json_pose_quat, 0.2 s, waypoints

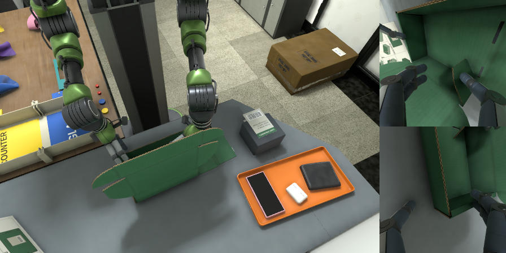R 426 -145 59, 47 30 -83, 87 1 50, 107, tips 0 -61 145, 12 60 147, -12 65 145. L 516 26 83, 30 -66 -69, 2 73 -68, 64, tips 0 43 146, 12 -38 147, -12 -38 146. Base. Camera 861 -61 821, -52 18 -84, 34 94 0
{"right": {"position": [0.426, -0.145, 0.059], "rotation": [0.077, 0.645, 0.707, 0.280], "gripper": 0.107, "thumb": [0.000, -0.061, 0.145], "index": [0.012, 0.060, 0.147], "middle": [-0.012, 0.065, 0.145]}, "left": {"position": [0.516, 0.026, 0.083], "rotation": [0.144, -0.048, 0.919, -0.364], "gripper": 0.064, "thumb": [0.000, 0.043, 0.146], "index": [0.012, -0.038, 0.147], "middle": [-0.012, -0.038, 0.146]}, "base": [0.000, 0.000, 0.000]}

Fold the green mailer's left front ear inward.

{"right": {"position": [0.421, -0.144, 0.050], "rotation": [0.058, 0.650, 0.710, 0.265], "gripper": 0.092, "thumb": [0.000, -0.062, 0.145], "index": [0.012, 0.061, 0.146], "middle": [-0.012, 0.019, 0.145]}, "left": {"position": [0.538, 0.004, 0.081], "rotation": [0.144, -0.047, 0.922, -0.357], "gripper": 0.062, "thumb": [0.000, 0.041, 0.146], "index": [0.012, -0.039, 0.147], "middle": [-0.012, -0.039, 0.147]}}
